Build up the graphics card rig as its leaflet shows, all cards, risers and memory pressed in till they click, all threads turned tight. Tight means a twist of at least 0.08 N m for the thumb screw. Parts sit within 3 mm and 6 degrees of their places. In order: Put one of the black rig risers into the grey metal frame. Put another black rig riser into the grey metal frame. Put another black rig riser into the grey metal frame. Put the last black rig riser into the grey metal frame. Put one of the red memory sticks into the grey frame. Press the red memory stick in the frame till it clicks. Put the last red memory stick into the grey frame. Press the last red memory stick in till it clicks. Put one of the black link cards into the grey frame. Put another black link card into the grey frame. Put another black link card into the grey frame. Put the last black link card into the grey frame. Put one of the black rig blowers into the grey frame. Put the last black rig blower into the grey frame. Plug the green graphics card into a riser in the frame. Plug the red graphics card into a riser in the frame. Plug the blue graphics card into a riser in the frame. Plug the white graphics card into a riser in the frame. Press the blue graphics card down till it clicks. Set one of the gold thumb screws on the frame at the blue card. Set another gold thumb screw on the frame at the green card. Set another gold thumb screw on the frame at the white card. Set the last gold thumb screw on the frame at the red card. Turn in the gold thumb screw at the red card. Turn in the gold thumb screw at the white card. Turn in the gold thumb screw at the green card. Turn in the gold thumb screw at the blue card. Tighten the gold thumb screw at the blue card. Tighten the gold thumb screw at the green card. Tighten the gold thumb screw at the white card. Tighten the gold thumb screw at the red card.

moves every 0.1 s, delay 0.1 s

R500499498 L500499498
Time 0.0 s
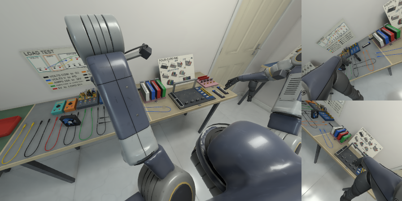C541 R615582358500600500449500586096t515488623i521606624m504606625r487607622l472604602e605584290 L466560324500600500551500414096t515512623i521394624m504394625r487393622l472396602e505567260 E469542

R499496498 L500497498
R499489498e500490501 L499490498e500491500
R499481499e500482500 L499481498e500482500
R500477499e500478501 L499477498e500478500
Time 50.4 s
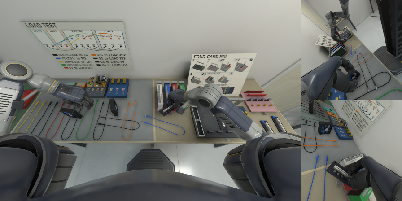C557 R532624322500600500438500579003t515538625i523556625m506555625r490543556l478542550e609602261 L416610313501600500400501500023t515472624i524435625m506434625r490460566l479461560e376584247 E500557

R549507479499482500500
R550511484499481500500
R549514488500481500500
R549516492499482500500
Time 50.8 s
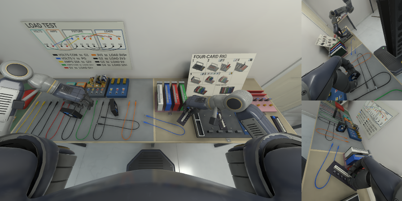C557 R553627313500600500419500558003t515538625i523556625m506555625r490543556l478542550e614596236 L416610313501600500400501500023t515472624i524435625m506434625r490460566l479461560e376584247 E500557

R549515495499482500500
R549515500500481500500
R548515504500481500500
R546515507500482500500m499490495e509490520
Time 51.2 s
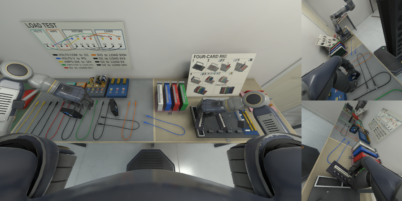C557 R575634311500600500406500533003t515538625i523556625m506555625r490543556l478542550e615593232 L416610313501600500400501500023t515472624i524435625m506434625r490460566l479461560e376584247 E500557

R544514510500483500500e510488525
R539515511500485499500e507491527
R532518511500487499500e504495527
R521522507500492499500e501500520
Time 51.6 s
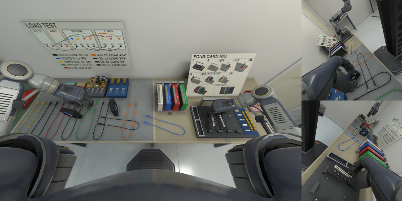C557 R594641315499600499400499508003t515538625i523556625m505555625r490543556l478542550e618589242 L416610313501600500400501500023t515472624i524435625m506434625r490460566l479461560e376584247 E500557

R510522503500496499500
R503514500
hold
Rt500518494
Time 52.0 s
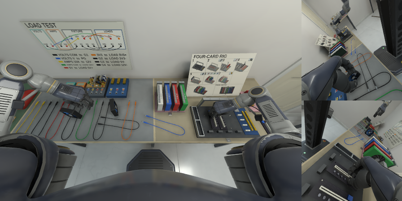C557 R600650317500600499400500500003t515538625i523556625m505555625r490543556l478542550e618590247 L416609313501600500400501500023t515472624i524435625m506434625r490460566l479461560e376584247 E500557

R500499499
hold
hold
R499499500
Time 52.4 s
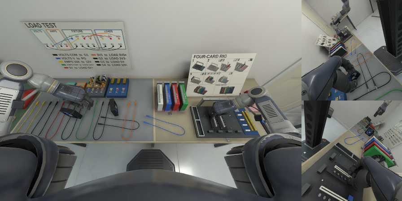C557 R600650317500600499400500500003t514538625i523556625m505555625r490543556l478542550e618590247 L416609313501600500400501500023t515472624i524435625m506434625r490460566l479461560e376584247 E500557

hold
hold
hold
R500502499500498500500
R500505499499496500500
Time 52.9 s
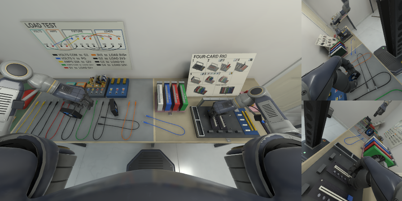C557 R600650318500600499400500500003t514538625i523556625m505555625r490543556l478542550e618590247 L416609313501600500400501500023t515472624i524435625m506434625r490460566l479461560e376584247 E500557

R500504499
R500502499t500518493m500489494
R500502499
R500503499
